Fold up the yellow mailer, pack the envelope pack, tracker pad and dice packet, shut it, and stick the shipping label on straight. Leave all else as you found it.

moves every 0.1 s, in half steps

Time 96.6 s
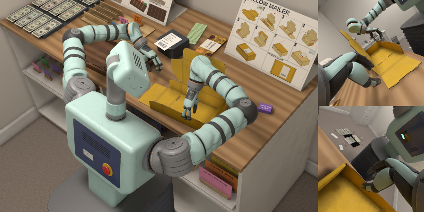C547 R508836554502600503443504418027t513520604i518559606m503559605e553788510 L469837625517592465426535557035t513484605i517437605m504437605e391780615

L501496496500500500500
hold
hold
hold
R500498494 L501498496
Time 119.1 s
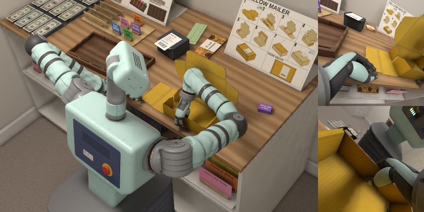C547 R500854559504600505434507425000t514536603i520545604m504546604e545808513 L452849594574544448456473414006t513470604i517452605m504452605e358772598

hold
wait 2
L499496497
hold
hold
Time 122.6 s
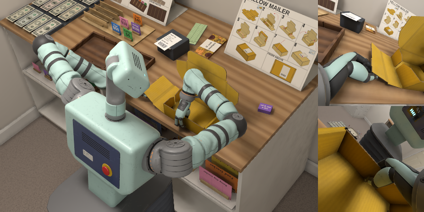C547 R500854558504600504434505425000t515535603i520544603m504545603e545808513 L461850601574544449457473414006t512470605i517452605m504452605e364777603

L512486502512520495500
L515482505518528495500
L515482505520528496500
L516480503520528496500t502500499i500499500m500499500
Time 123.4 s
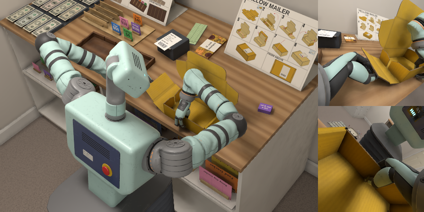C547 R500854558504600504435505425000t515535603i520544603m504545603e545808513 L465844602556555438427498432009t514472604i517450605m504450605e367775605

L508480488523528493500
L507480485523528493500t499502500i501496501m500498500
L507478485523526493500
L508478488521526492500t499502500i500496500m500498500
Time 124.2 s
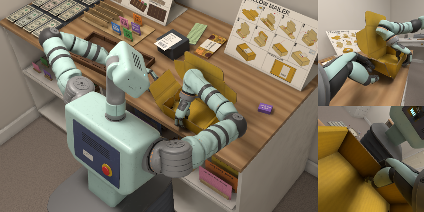C547 R500854558504600504435505425000t515535603i520545603m504545603e545808513 L468837597538572442407527474019t513476604i518443606m504445605e372771607

L512488489521526488500
L512488489521526488500t500503500i500497499m500497500
L514490490519526485500
L513490492519526485500t500503500i500496500m500497500
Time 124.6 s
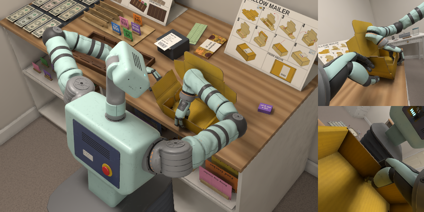C547 R500854558504600504435506425000t515535603i520545603m504545603e545808513 L471835596534578447408539498024t513478604i518441605m504442605e375772609

L511490491521524486500
L514490490519524485500t500504500i500495500m500497500
L514490490519524485500i500496500
L514492490520524483500t500504500i500494500m500496500
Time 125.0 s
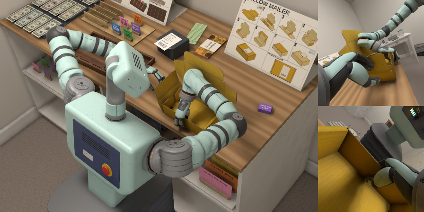C547 R500854558504600504435506425000t515535603i520545603m504545603e545808513 L473834594533582453415547522031t513482604i518437605m504439605e379773610

L516494490519524481500m500497500e524504510
L516496490519524481500t500504500i500494500m500496500
L516496490519522481500
L517498486517520480500t500506500i500494500m500494500
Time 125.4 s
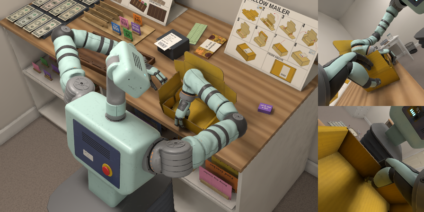C547 R500854558504600504435505425000t515535603i520545603m504545603e545808513 L476833593537583458426553542039t512485604i517432605m503436605e383774612

L520500483516518478500i500495500m500494500
L524502478511512478500t500506500i500494500m500492500
L525506474505502483500t500505500i500494500
L526510472502494486500t500504500i501494500m500497500
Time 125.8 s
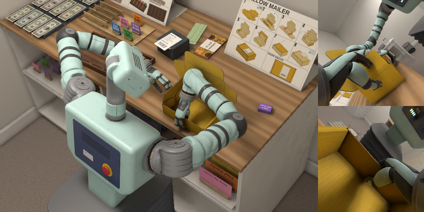C547 R500854558504600504435505425000t515535603i520545603m504545603e545808513 L482834589547580463441560555052t512492604i517427605m503427605e386779614

L527512475504490487500
L526516477512488489500t500502500
L528520479519486493500
L526522485526486498500
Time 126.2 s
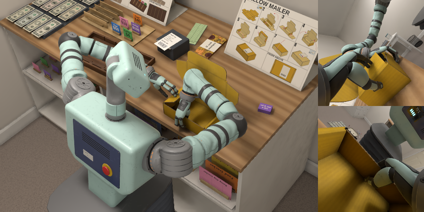C547 R500854558504600504435505425000t515535603i520545603m504545603e545808513 L488838585556579474442560555057t512494604i518423605m503427605e387784614

L522524490530486503500
L518522495534488507500i500502500
L516520501533488508500i500503500
L512514502525492506500i499504501
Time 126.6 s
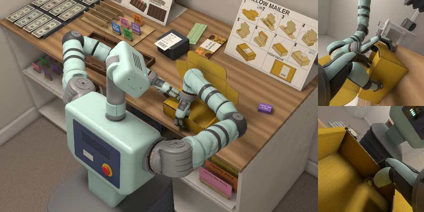C547 R500854558504600504435505425000t515535603i520544603m504545603e545808513 L492843585554584498434543561058t512495604i518422605m503426605e392783615

L506506500513496504500i499504501
Li499504501
Li500504500
L500498500i500504500
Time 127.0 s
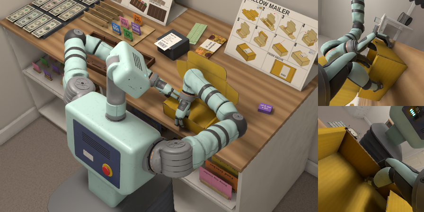C547 R500854558504600504435505425000t515535603i520544603m504545603e545808513 L493844585553585504432539563056t512495604i518425606m503427605e393781615

Li500504500
hold
L501498498
L503502499508500502500t500497500i500501500
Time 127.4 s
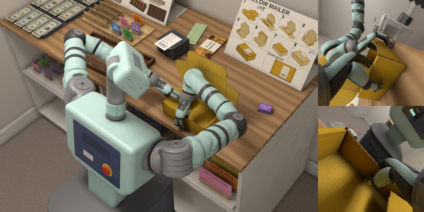C547 R500854558504600504435505425000t515535603i520545603m504545603e545808513 L493844585553585504432539562056t512495604i518427605m503427605e393781615

L507512504522496505500t501492500i500504500m500502500
L510516507529494507500t501491500
L508518507531494508500t500492500i500506500m500503500
L506516508531496508500t500494500i500506500m500504500
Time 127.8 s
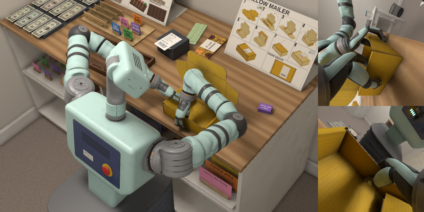C547 R500854558504600504435505425000t515535603i520544603m504545603e545808513 L494848587548585522429523566046t513487604i518428605m503428605e399776616

L503514509531496508500i500506500m500504500
L501510509525496508500t500496500i500506500m500504500
L498506506517496507500t500496500i500506500m500503500
L499502504511496506500i500506500m500503500
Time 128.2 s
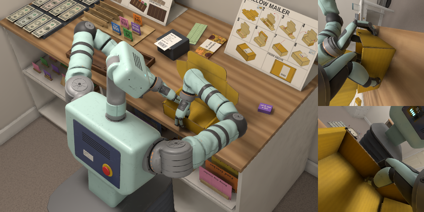C547 R500854558504600504435505425000t515535603i520544603m504545603e545808513 L494850590544582537427508567038t513483604i518431605m503433605e406772615

L499500504507498504500t500497500i500507500m500503500
L497502503507498504500t500497499i500507499m500503499
L497502501507496504500t500496499i499507499m500504499
Lt500495499i499507499m500504500
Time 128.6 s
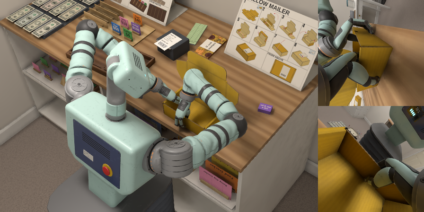C547 R500854558504600504435505425000t515535603i520544603m504545603e545808513 L494851591540581544425501566029t513478604i518436605m504437604e408770615

L500498500501498503500t500495499i499507499m500503500
Lt500494499i500508499m500503500
Lt500494499i500509499m500504500
Lt500494499i500509499
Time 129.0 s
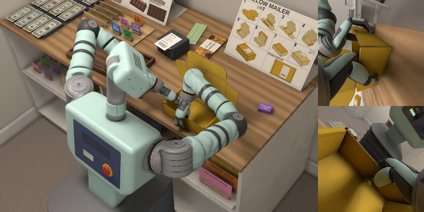C547 R500854558504600504435505425000t515535603i520544603m504545603e545808513 L494851591538581545424500565022t513473603i518438605m504439605e409769615

Lt501493498i500511498m500505499
L500498500497500497500t501492498i499512498m500505499
L497498501491500489500t501490497i499513497m500506498
L497496501486500483500t501489496
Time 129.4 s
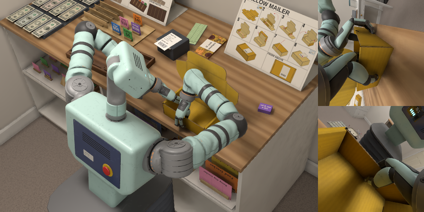C547 R500854558504600504435505425000t515535603i520545603m504545603e545808513 L494851591543581541424507565019t513472603i518440605m504441605e406772616

L497496503485500482500t501487496i500513497m500506498
L497496503488500486500t502486495m500507498
Lt502486495i500514496
L502500501503500503500t503486495i499515496m500508498
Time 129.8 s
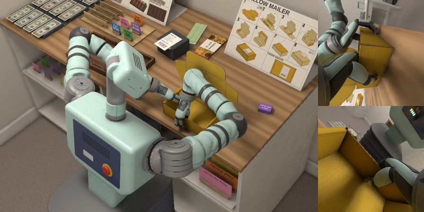C547 R500854558504600504435505425000t515535603i520545603m504545603e545808513 L493851591548580536425516564018t512471603i519440605m504441605e399779616

L503500499511500512500t503485494m500509497
L503502497515500518500
L503502497517500520500t503482493i499517495
L503504499519500521500
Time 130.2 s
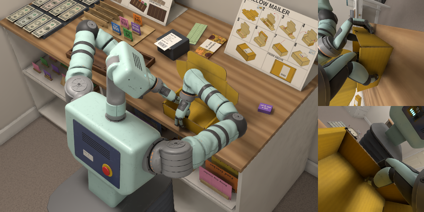C547 R500854558504600504435506425000t515535603i520544603m504545603e545808513 L494851591538581545425499566018t514472603i517441605m503443604e408771615

L503508499518500523500t502479492i499517495
L500508500513498519500t502478491i500518495
L499508502507498511500t502476489
Li501518495m501507498
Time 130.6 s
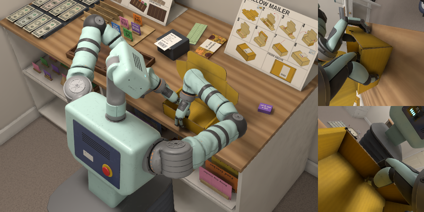C547 R500854558504600504434505425000t514535603i520544603m504545603e545808513 L494851590531580551425487565018t514473604i517441605m503443604e417763613

hold
hold
L497508503492500493500
L494506505482500484500
L494504506479500481500
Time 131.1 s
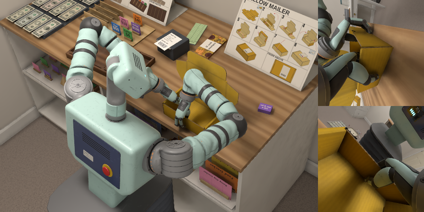C547 R500854558504600504434505425000t515535603i520544603m504545603e545808513 L494851591537581546425497566017t514472603i518442605m503443604e411768615

L494504505479500481500
L495502503479500481500
L497500503479500481500
L497498501487500488500
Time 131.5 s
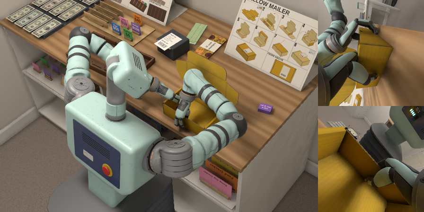C547 R500854558504600504435505425000t515535603i520544603m504545603e545808513 L493851591549581533426519564011t513469602i518445605m504444604e398780616

Lt503479491i499516494m500510497
L504500495508500507500t502484494i499514496m500509498
L504502493515502518500t503482493i499513496e557448499
L504502493518502523500t503481491i499510496e569436495
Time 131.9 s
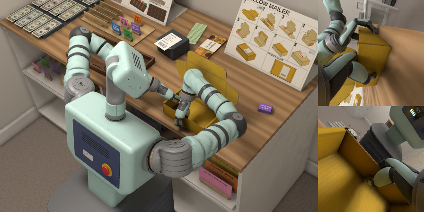C547 R500854558504600504435505425000t515535603i520544603m504545603e545808513 L493852592547581535425515565004t512466601i518450604m503448604e401776616

L506504494520500523500t504479490i499513495m500508497e570440491
L504508493522500524500t504478490e574446486
Re496516499 L504508495520500523500t504478489e573450481
L503508497512500516500m501505498
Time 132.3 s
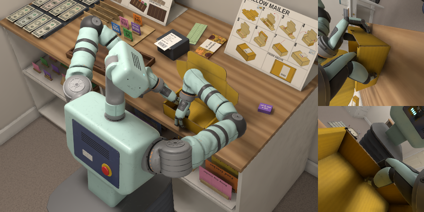C547 R500854558504600504434506425000t515535603i520544603m504545603e545808513 L493852591532581549425490566004t512467602i519451604m503450603e416764613

hold
Lt504478489i498514494m501506498
hold
hold
R501508498t501513495i498493498m500497499 L500504500t503483493i500511496m500504499
